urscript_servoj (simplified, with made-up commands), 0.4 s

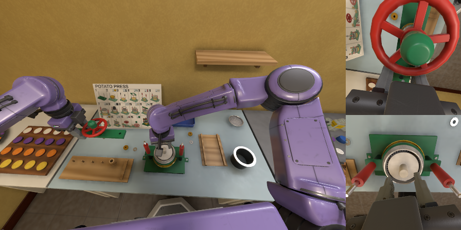R joints 119 16 66 112 -45 -79 105, 378 9 169, 0 0 -100, 5 -100 0, 42. L joints 118 76 77 117 -35 -124 -15, 428 328 264, 0 0 -100, -99 15 0, 35. Torso joints 756. Base. Head -6 49. Camera 129 -8 669, 66 -7 -75, -11 -99 0
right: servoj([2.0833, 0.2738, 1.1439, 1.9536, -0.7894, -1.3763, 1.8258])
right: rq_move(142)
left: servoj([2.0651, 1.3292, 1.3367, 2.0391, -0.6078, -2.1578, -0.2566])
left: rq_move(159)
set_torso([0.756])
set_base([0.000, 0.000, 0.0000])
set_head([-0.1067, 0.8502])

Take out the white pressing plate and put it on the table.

right: servoj([2.0710, 0.2741, 1.1335, 1.9598, -0.8184, -1.3562, 1.8266])
left: servoj([2.0660, 1.3327, 1.3389, 2.0379, -0.6016, -2.1557, -0.2604])
left: rq_move(254)
set_base([0.000, 0.000, -0.0001])
set_head([-0.1052, 0.8501])
